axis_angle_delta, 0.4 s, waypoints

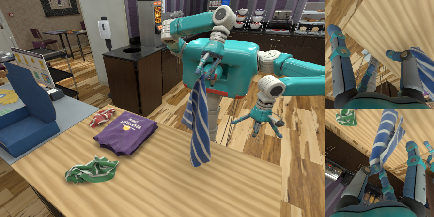R 480 63 1324, 45 -8 -89, 16 99 -1, 0, tips 0 -7 125, 75 0 122, 0 5 127, -75 0 122. L 422 294 1088, 0 0 -100, 100 3 0, 39, tips 0 27 123, 93 0 112, 0 -26 123, -95 0 110. Base. Camera 1112 249 1590, -71 -44 -55, -51 86 -2

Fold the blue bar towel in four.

right position: -0.1 0.0 -3.1; rotation: -0.49 -0.18 -0.85 0.4; thumb: 0.0 2.8 -2.1; index: 0.1 0.0 0.0; middle: 0.0 -4.4 -3.6; ring: 0.0 0.0 0.0
left position: 0.0 0.0 -3.2; rotation: -0.28 -0.52 -0.81 0.8; gripper: 4.0; thumb: 0.0 0.0 0.0; index: 0.3 0.0 -0.3; middle: 0.0 -0.1 0.0; ring: -0.2 0.0 -0.2
